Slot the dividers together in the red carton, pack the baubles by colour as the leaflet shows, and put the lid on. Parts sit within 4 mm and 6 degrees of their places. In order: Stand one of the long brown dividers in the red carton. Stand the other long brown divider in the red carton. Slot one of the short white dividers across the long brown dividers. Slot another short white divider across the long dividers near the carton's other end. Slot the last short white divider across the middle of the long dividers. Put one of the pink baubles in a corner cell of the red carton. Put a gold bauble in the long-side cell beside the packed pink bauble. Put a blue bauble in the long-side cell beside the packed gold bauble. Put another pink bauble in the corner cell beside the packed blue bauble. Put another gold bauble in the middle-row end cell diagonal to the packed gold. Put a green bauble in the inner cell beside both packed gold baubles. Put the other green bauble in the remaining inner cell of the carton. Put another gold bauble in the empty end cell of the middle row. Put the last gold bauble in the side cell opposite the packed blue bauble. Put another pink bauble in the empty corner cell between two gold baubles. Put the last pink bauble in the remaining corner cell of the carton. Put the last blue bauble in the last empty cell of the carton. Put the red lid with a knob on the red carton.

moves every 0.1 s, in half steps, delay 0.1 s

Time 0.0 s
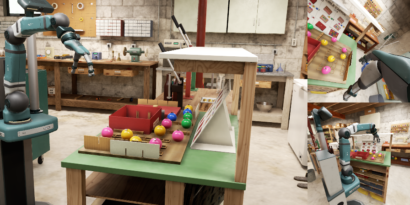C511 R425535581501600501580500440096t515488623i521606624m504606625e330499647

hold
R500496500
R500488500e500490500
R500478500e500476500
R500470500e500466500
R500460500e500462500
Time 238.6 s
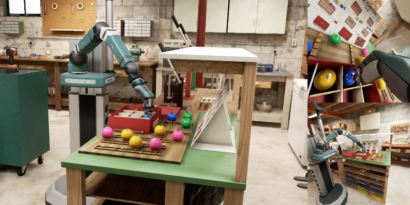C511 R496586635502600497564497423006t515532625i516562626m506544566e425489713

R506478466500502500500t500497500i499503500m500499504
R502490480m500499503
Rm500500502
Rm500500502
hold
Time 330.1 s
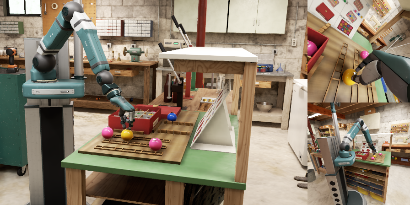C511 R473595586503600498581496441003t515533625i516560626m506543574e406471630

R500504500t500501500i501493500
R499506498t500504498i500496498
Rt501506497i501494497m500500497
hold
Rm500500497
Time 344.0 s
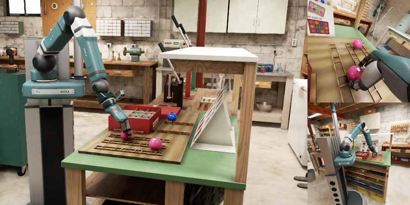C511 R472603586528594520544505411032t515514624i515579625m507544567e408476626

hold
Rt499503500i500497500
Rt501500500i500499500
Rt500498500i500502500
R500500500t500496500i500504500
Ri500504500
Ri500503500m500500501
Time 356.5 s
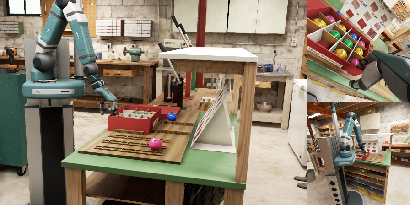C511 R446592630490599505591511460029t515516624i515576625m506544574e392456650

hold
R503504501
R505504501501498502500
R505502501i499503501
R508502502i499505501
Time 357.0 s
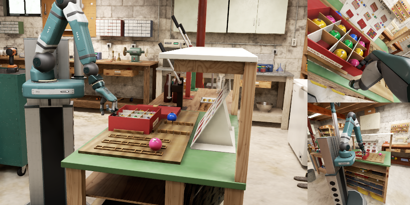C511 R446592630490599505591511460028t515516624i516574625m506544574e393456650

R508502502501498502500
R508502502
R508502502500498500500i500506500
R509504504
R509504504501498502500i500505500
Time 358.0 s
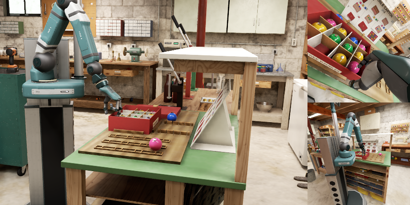C511 R451591631490599504592511462031t515516624i515580626m506544574e394456650

R504506502i501501500
Ri501501500
hold
hold
hold
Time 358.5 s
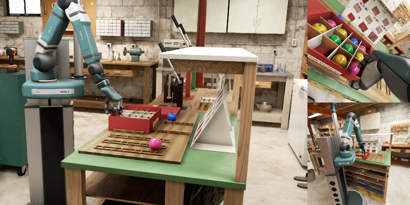C511 R452591632490599504592511463030t515516624i516578625m506544574e394456651

R500504500i500501500
R500502500
R500500500
R500496500i499501500
R500490500
R498484501
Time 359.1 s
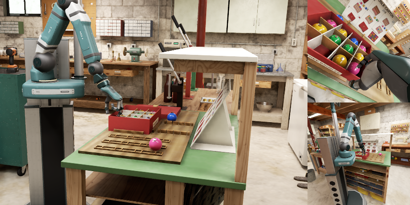C511 R452591632489599505592512463030t515516624i515578625m506544574e393456651

R498484501i500499500
R500484500
hold
hold
hold
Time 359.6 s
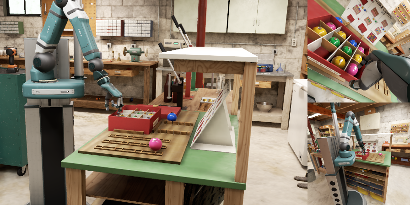C511 R452587632489599505592512463030t515516624i515578625m506544574e390454652

R505500497498500497500t500512500i500488500
R510498494496500493500
R514498492497500490500t500511500i500489500
R514498492497500490500t501503499i501496499m500500499
R514500492496500489500t500502500i500498500m500500501
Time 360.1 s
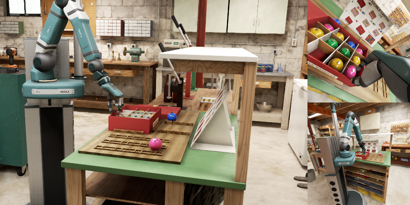C511 R455587630495600502593505463012t515528624i515566625m506544574e391455652

R514500492496500489500i500496499m500500499
R512506493497500490500t500503499i500495499m500500497
R512514493498500492500t500501500i500499500m499500500
R507522496i500502501m500500502
R502524499499500498500m500500502
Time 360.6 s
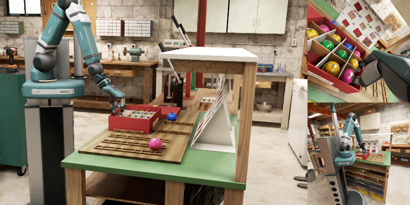C511 R459591628503600499593497462009t515529624i515564625m506543574e396457650

R500516500m500500501
hold
hold
hold
hold
R499508503499500494500t500504500i500494500
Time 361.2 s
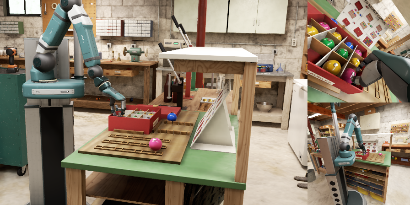C511 R459592628503600499593497463010t515529624i515565626m506543574e398459649

R500514504497500490500
R502514503t500504500i501494499
R501510502499498498500t500504500i501494499
R500506500i501495500
R500504500500500500500t500501500i500499500
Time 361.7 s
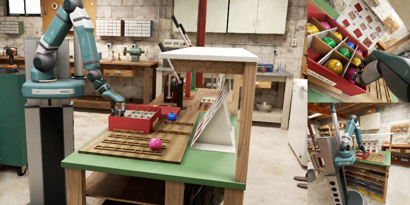C511 R459594629508600497593492463002t515533624i516558626m506543574e401461648

Rt500503499i500496498m500500498
Rm500500497
hold
Rm500500497
Rm500500497
Rm500500497
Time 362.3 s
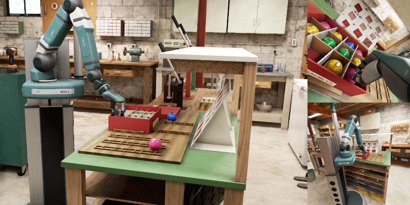C511 R459595629508600497593492463002t515533624i516558625m506544570e401461648

hold
Rm500500497
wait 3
R498502501
R498500501
hold
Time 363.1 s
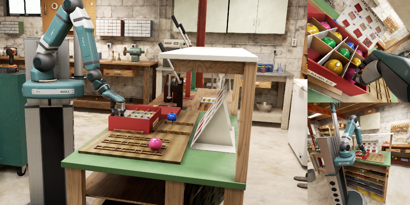C511 R459594629508600497593492463002t515534624i516558625m506544567e401461648

R499498498
R499496498
R497494499497494506500
R497496499494488513500
R497500499496490509500
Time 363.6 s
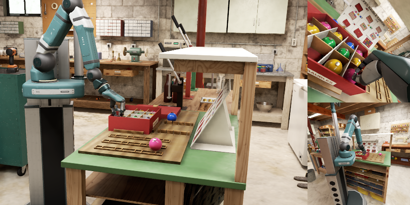C511 R459594629504600496594494466002t515534624i516557625m506544567e400460648

hold
R500502500
R500502500500500500500
hold
hold
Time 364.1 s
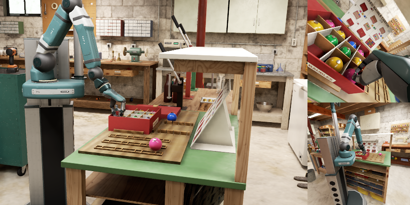C511 R458594629502600494595497469002t515534624i516557625m506544567e400460648

hold
Rt500502500i500498500
R500498500t500501500i500499500
R500492500t500498500i500502500
R498480501
R506474506501498502500
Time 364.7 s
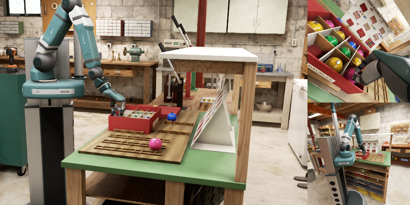C511 R458592629502600494595497469004t515532624i516558625m506544566e398459649

R524476516504496507500i499502500m500500501
R540484525506494510500i499502500m500499503
R549492531507494512500i499502500m500498504
R552498537508494514500i500502500m500499504
R555500537508494514500
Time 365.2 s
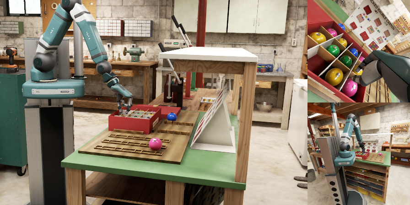C511 R468588636492600500596508474005t515532624i516561625m506542570e399459653

R548504534507494512500m500500502
R540510528505496509500m500500502
R526510520503498505500
Rm500501502
R502500503
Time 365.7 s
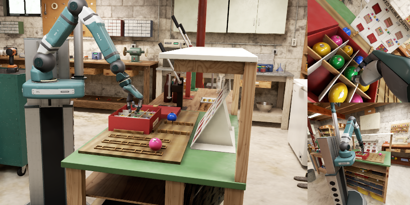C511 R477590642484599504596516478006t515532624i516562625m506542573e406462654

hold
hold
hold
R498504501
R498508501
R500508500
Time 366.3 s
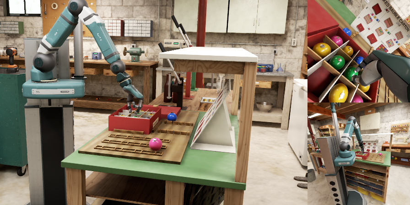C511 R477591642485599504596516478006t515532624i516562625m506543574e406463654

R500508500
hold
R497504499i499501501
hold
R497502499
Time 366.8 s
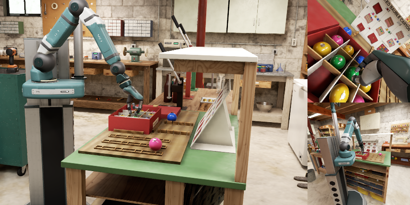C511 R477592642485599504596515478005t515532624i516560625m506543574e407463654

R494504501i499503501
R494504501i499504501
R494504501
R494504501i499505501
hold
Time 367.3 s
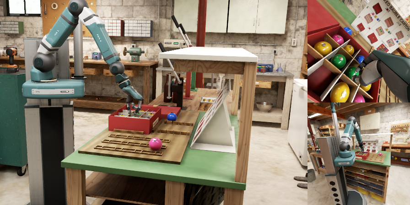C511 R476592642485599504596515478005t515532624i516560625m506543574e406463654

Ri499505501
hold
R499502498
R499498498
R500496500
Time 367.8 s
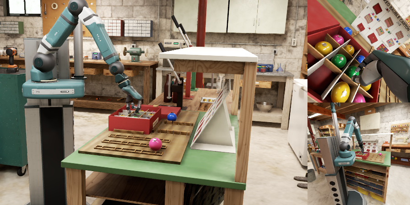C511 R475592642485599504596515478006t515532624i515563626m506543574e406463654

R502490499
R508484498i500500499
R524484490i500498499
R541490483
R551496479500502500500i500498500
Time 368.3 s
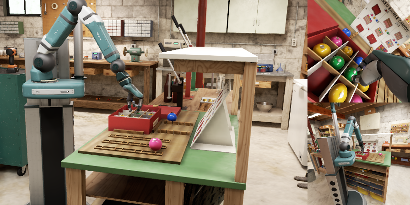C511 R479588641485599503596516478007t515532624i515563625m506543574e406463654

R555500479i500499500
R549502480500502500500
R539506484
R524512490
R511518496
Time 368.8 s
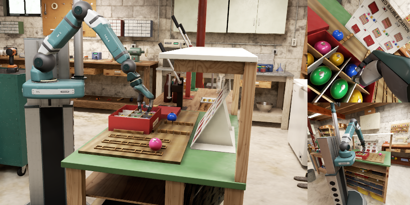C511 R492589636484599504596516476006t515532624i515562625m506543574e413469651

R503514498
R499508498
R497504499
R498506501
hold
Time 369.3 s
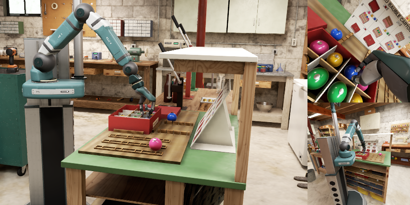C511 R493592635485599504596516476005t515531624i516561625m506543574e415470651

R498504504
R496504505i499503501
R497504506i499504501
R496504509500498500500
R496504509i499505501
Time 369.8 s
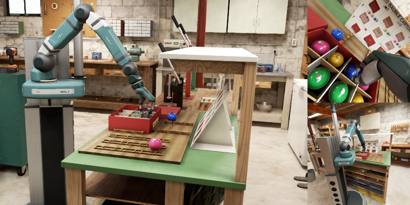C511 R492592637485599504596516477005t515532624i516560625m506543574e414470652

R497504506i499505502
R497504506501498502500
hold
Ri499504501
R497504499
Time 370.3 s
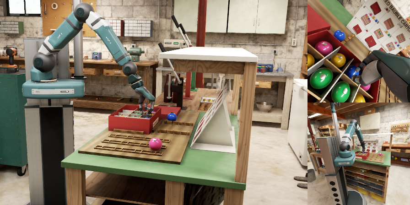C511 R492592638485599503596515478006t515532624i515561626m506543574e414469652

Ri499505501
R498500501
R500496500
R499492498i500503500
R499486498500500500500i500500499
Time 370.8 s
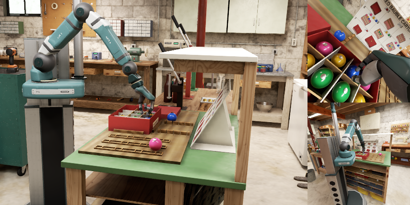C511 R492591638484599504596516478008t515532624i515565627m506543574e413469652

R500480500i500497499
R500478500i500497499
R500486500
hold
hold
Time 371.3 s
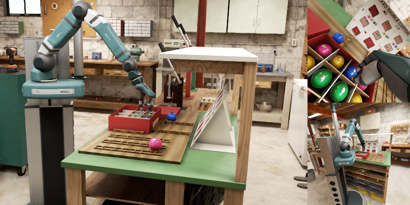C511 R492587638484599504596516478006t515531624i515562625m506543574e411467653

hold
R499486491t500487500i500512500
R501472478497500499500t500475500i499524500
R506472452495500496500i500523500
R513480425492502495500
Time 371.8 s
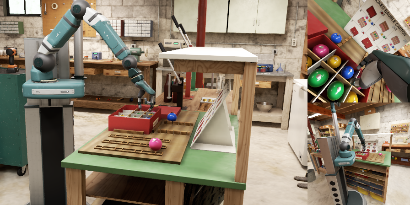C511 R492582633486599501596514477035t515512625i515582626m506543574e409466651

R515494407490500494500
R514504401488500495500i500501500
R514510401488500495500
R514516401486500496500
R513518400486498496500
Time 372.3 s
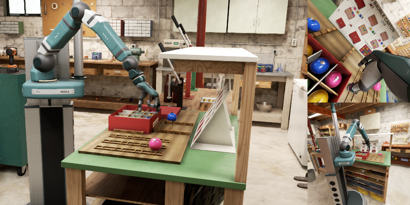C511 R497583607490599491597508476044t515506624i515587625m506543574e412471641

R514520401486498496500
R515520403486498496500
R514522401486498496500
R514524401485498498500
R513524404485498498500
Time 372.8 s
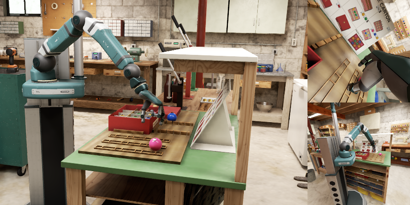C511 R502589580492597479597503477044t515506624i515587625m506543574e417482630

R512522410486498499500
R511520417487496498500
R509514437490498499500
R505508457492498498500
R503504477
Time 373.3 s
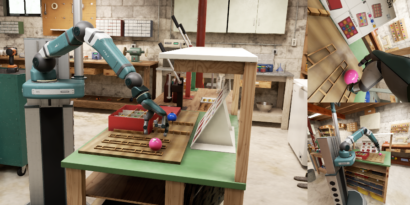C511 R505594560493595469598500479044t515506624i515587625m506543574e420494621

R500502493
hold
hold
hold
R499510498
R500520496
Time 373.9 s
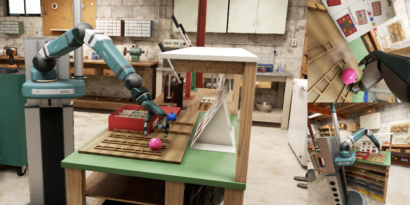C511 R505595559493594468598500479044t515506624i515587625m506543574e420495621

R500528493
R499530494500500500500
R500526496
R501520497
R499512498
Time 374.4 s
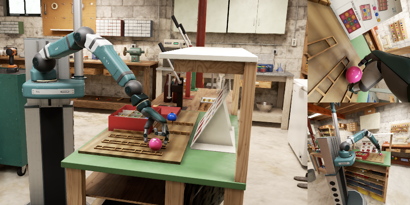C511 R505602558493594468598500479044t515506624i515587625m506543574e422500619

hold
hold
hold
Rt500506500i500495500
hold
Ri500495500
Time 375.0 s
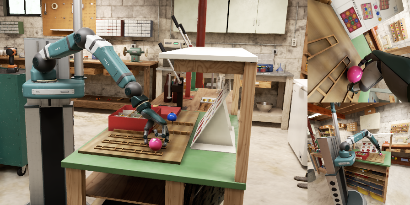C511 R505603558493594468598500479038t515510624i515583625m506543574e422500619

Rt500504500i500495500
Rt500503500i500495500
Rt500503500i500495500
Rt501500500i500499500
Rt500504500i500496500m500500498
Rt500505500m500500497
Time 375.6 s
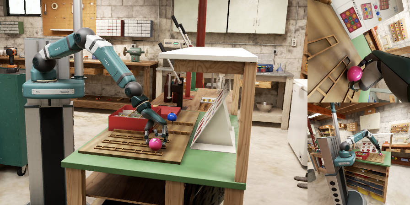C511 R505603558493594468598500479034t515513624i515579625m506543574e422500619

Rt500506500i501494500m500500497
Ri501494499m500500497
Rt500506499m500500497
Rm500500497
Rm500500497
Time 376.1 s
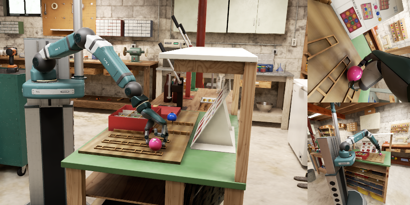C511 R505603558493594468598500479032t515514624i515578625m506543569e422500619

hold
hold
R498494501497498499500
R499490503493492500500
R500492504487486501500
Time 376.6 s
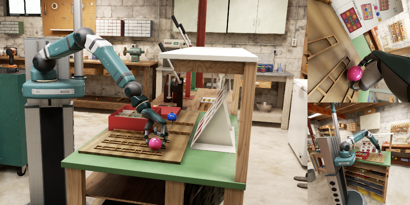C511 R505602558494594465598499481032t515514624i515578625m506543567e421499619

R499496505482482501500
R499500505479480501500
R500502507478480502500
R500502507478480502500
R497502506478482502500
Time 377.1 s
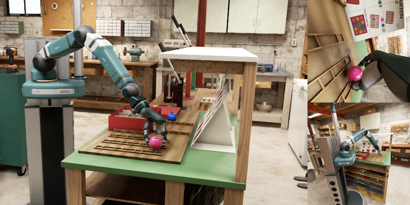C511 R505601559501585447600499500032t515514624i515578625m506543567e421497621

R497502506478482502500
R499502505476482503500
R498504504478484502500
R498508504482488501500
R498508504487492501500
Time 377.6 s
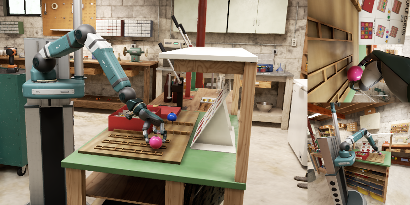C511 R505602560509573432599502515032t515514624i515578625m506543567e422496622

R499508503491494501500
hold
R500502500
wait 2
Rt500504500i500496500m500501499
Rt500501500i500499500m500500499
Rt500499500i500501500m500499500
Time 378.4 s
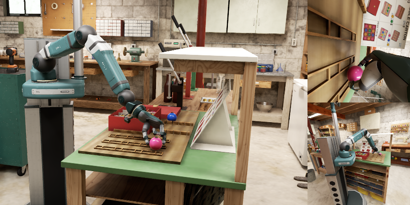C511 R505603560511570429598503518033t515513624i515579625m506544566e422497622

Rt500497500i500503500m500499501
Rt500496500i500504500
hold
Rt500498500m500500503
Ri500501500m500500505
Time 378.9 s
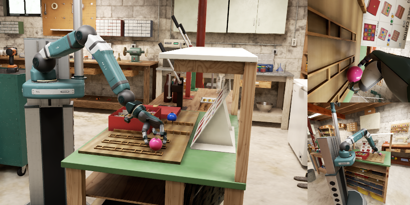C511 R505603560511570429598502518038t515509624i515583625m506543568e422497622

Ri500501500m500501505
Rm500501504
Rt500501500
R499494503m500500502
R499486505
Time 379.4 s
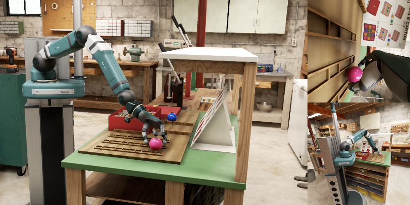C511 R505602560511570429598502518039t515510624i515584625m506544574e422497622

R497474511500498500500
R496468514
R498470513
R497476511
R499486505
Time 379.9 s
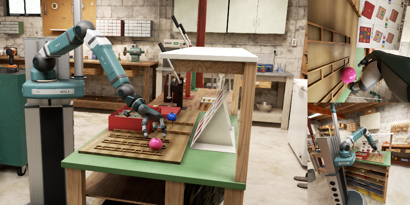C511 R504595563512570430598502519039t515510624i515584625m506544574e420490625

R498496501500500500500
hold
hold
R499498498504504500500t500506500i500494500
R501498497511508498500t500512500i500488500
R502496496514510496500t500512500i500488500
